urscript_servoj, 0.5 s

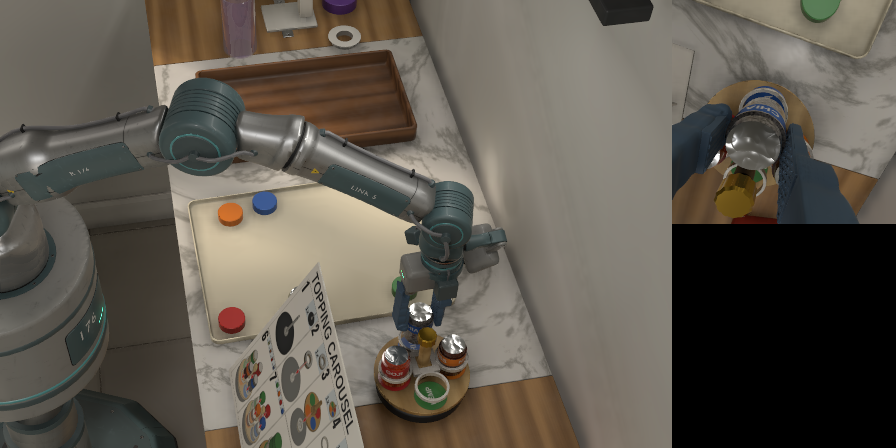R joints -6 57 58 0 64 69, 749 74 126, 0 0 -100, 89 46 0, 45. Torso joints 246. Base. Camera 806 -996 1589, -13 63 -76, 97 23 3
servoj([-0.1041, 0.9916, 1.0172, -0.0042, 1.1243, 1.1981])
rq_move(128)
set_torso([0.246])
set_base([0.000, 0.000, 0.0000])

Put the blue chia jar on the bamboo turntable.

servoj([-0.1058, 1.0140, 1.0439, -0.0046, 1.0764, 1.2000])
rq_move(144)
